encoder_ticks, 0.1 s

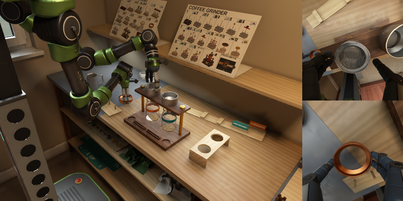R joints -22 5 99 23 -71 144, 504 -8 872, 1 0 -100, -54 -84 0, 82, tips 0 -50 145, 12 49 146, -12 48 146. L joints -42 44 71 38 -99 119, 507 -251 1056, -1 1 -100, -42 -91 -1, 98, tips 0 58 146, 12 -57 147, -12 -57 147. Torso joints 677. Base. Camera -247 -1043 1623, 58 62 -52, 73 -68 0
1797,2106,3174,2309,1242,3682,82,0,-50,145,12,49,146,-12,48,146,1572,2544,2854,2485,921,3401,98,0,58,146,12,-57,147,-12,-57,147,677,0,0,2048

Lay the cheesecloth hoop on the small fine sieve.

1795,2098,3189,2307,1234,3688,67,0,-43,145,12,44,146,-12,43,146,1587,2537,2915,2481,906,3427,99,0,58,146,12,-57,147,-12,-58,147,677,0,0,2048
